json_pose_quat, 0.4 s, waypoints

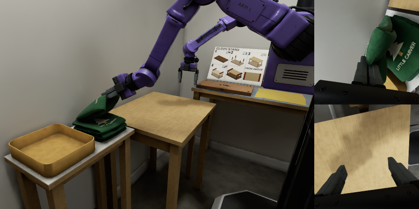R 550 -230 871, 0 0 -100, -100 0 0, 94. L 688 351 902, 85 21 -49, -50 0 -87, 7. Base. Camera 127 920 1149, 46 -82 -34, -87 -50 4
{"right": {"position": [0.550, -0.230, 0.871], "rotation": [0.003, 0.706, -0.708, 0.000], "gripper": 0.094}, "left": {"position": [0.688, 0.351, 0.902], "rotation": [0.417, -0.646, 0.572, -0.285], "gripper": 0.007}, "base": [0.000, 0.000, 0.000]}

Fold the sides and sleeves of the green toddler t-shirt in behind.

{"left": {"position": [0.690, 0.350, 0.920], "rotation": [0.429, -0.672, 0.541, -0.266], "gripper": 0.012}}
